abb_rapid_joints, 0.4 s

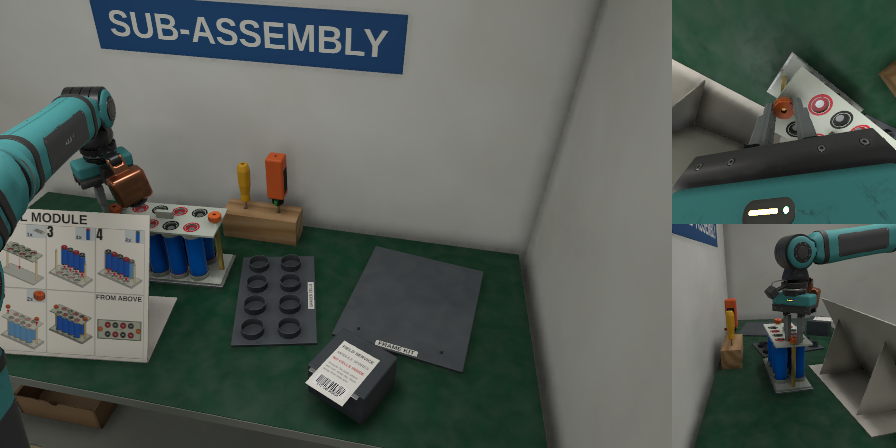R joints -23 7 91 0 82 144, 676 264 964, 0 0 -100, 86 -51 0, 25. Camera -72 -461 1587, 78 23 -58, 30 -95 2
MoveAbsJ [-23.2,7.0,91.2,0.1,81.7,144.0], vmax, fine, tool0;
g_MoveTo 25.3;

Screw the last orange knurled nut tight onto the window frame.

MoveAbsJ [-23.1,6.8,91.4,0.3,81.1,144.5], vmax, fine, tool0;
g_MoveTo 35.3;
